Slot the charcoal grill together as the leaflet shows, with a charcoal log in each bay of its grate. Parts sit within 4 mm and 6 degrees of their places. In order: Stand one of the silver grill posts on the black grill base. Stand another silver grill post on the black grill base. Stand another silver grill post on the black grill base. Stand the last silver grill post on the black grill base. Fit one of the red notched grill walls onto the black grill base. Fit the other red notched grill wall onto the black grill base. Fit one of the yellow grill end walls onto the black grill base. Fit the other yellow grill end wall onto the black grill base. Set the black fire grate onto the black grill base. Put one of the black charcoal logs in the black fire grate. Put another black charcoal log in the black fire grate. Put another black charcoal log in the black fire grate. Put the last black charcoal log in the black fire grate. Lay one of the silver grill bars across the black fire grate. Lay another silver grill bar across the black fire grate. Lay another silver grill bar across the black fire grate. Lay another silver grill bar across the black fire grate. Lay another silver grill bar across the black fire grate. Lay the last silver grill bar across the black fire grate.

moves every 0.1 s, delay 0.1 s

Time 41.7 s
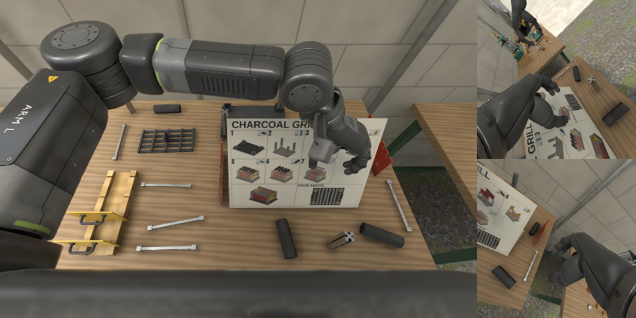C558 R621589295500600500509500600040t515519625i524574625m506574625r490540566l478539559e619579204 L546597304499600500400499509056t515489625i524418626m507418625r490460566l478461559e445549321 E500558

L527539462500501499500e536547490
L526539462500501499500e532555486
L524538464e532557480
L521536470e526556476
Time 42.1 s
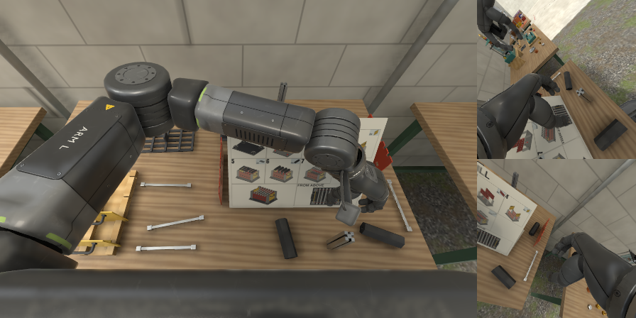C558 R620589295500600500509500600040t515519625i524574625m506574625r490540566l478539559e619579204 L557613289500600500401500511056t515489625i524418626m507418625r490460566l478461559e458564317 E500558

L516532477e520551475
L510526486e512540478
L504519493500501499500e506525486
L501511498e502515491
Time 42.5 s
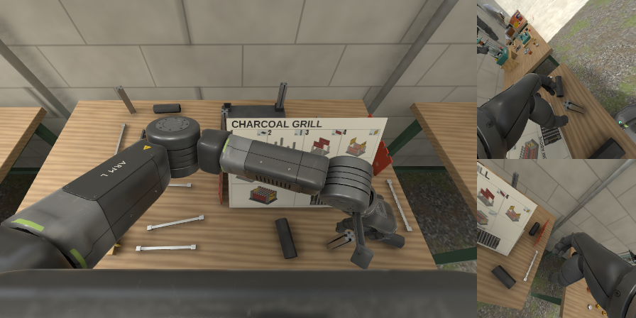C558 R620588295500600500509500600040t515519625i524574625m506574625r490540566l478539559e619579205 L564626279500600500401500511056t515489625i524418626m507418625r490460566l478461559e466583309 E500558

L499506500e501510494
L499501501500500500500e502506496
hold
L499499501
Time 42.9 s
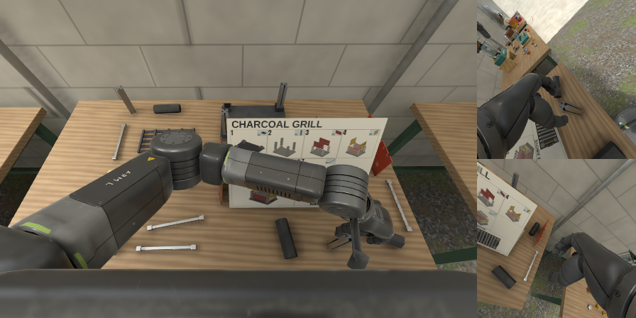C558 R620588295500600500509500600040t515519625i524574625m506574625r490540566l478539559e619579205 L565629279500600500401500512056t515489625i524418626m507418625r490460566l478461559e466588306 E500558

hold
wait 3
R498499502 L499500502
R498499503 L499500503
hold
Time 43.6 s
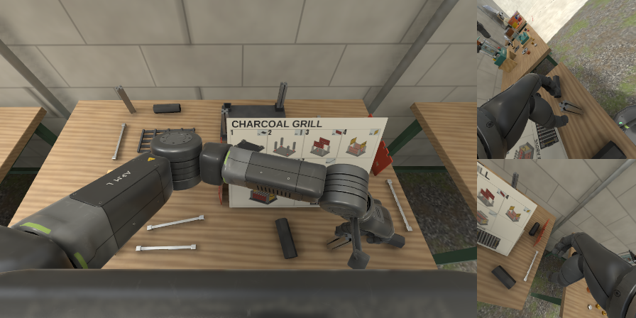C558 R620588296500600500509500600040t515519625i524574625m506574625r490540566l478539559e619578205 L565629279500600500401500512056t515489625i524418626m507418625r490460566l478461559e466588306 E500558

hold
hold
L499503500t500499499i500502499m500502500
L499507501t500496499i500505499m500505500
L499514501t500496500i500505500e499513492
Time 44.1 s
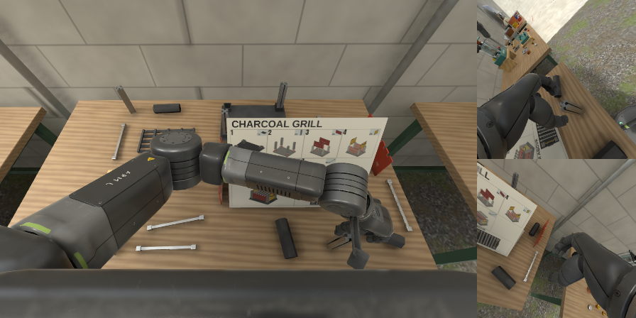C558 R620588296500600500509500600040t515519625i524574625m506574625r490540566l478539559e620578205 L565629279500600500401500512055t515488625i524418626m507418625r490460566l478461559e466588306 E500558

L499519502500501500500t499495500i500505500m500505500e499520487
L499522501t499496500i500505500m500505500e499519487
L499520501500501500500t500496500i500505500m500505500e499513491
L499513501t500496500i500504500m500505500e500509493
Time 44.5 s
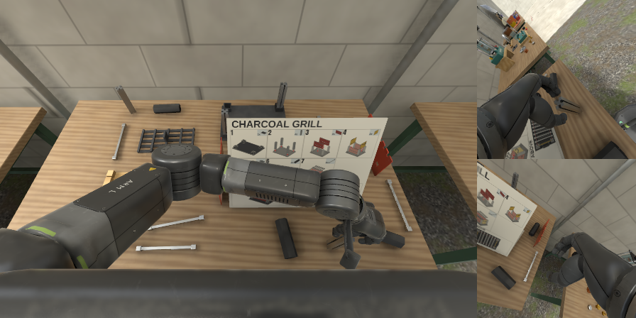C558 R620588296500600500509500600040t515519625i524574625m506574625r490540566l478539559e620578205 L565637280500600500401500513044t515483624i524425625m507424625r490460566l478461559e465595302 E500558

L499507502t500496500i500504500m500505500e500508493
L499502501t500496500i500504500m500505500e501505495
Lt500496500i500504500m500505500
Lt500496500i500504500m500505500
